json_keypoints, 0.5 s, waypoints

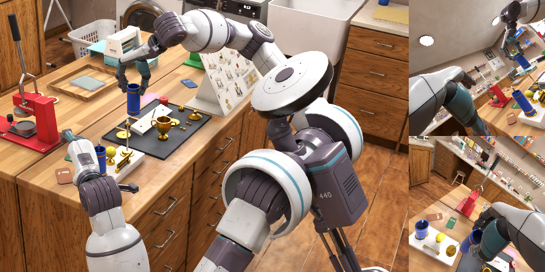R 684 60 282, -1 0 -100, 99 16 -1, 35, tips 21 30 153, 34 85 155, 9 85 154. L 565 431 222, 69 -31 -66, -60 28 -75, 119, tips 21 14 152, 30 -130 154, 6 -130 154. Base. Camera -403 1302 1081, 47 -73 -51, -81 -58 8
{"right": {"points": [685.3, 60.6, 402.0, 657.1, 55.9, 282.3, 711.6, 64.5, 281.8], "thumb": [21.0, 29.7, 153.0], "index": [34.2, 85.2, 154.7], "middle": [9.2, 85.3, 154.4]}, "left": {"points": [482.5, 468.3, 301.1, 523.4, 450.3, 169.8, 606.4, 412.0, 274.5], "thumb": [21.3, 13.5, 151.9], "index": [29.9, -129.6, 153.6], "middle": [5.8, -130.1, 154.5]}, "base": [0.0, 0.0, 0.000]}

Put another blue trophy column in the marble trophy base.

{"right": {"points": [692.3, 77.7, 327.1, 672.3, 74.8, 207.1, 712.4, 81.1, 207.1], "thumb": [22.4, 47.3, 149.1], "index": [32.9, 75.9, 152.7], "middle": [8.9, 76.7, 151.7]}, "left": {"points": [482.5, 467.7, 301.3, 523.5, 449.6, 170.1, 606.4, 411.4, 274.9]}, "base": [0.0, -0.1, 0.000]}
